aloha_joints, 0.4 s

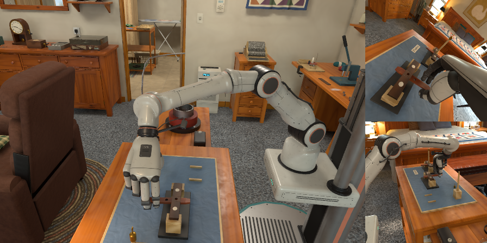R joints -24 42 60 16 81 -105, 643 414 922, -1 2 -100, -7 100 2, 28, tips 21 42 177, 34 90 178, 9 91 178, -14 57 93, -30 55 84. Torso joints 404. Camera 497 995 1508, 9 -88 -47, -99 -11 2
[-0.421, 0.734, 1.052, 0.277, 1.416, -1.829, 0.20, 0.021, 0.042, 0.177, 0.034, 0.090, 0.178, 0.009, 0.091, 0.178, -0.014, 0.057, 0.093, -0.030, 0.055, 0.084, 0.404]

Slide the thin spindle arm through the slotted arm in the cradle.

[-0.421, 0.731, 1.057, 0.279, 1.411, -1.829, 0.12, 0.021, 0.047, 0.177, 0.034, 0.084, 0.178, 0.009, 0.086, 0.178, -0.014, 0.057, 0.093, -0.030, 0.055, 0.085, 0.404]
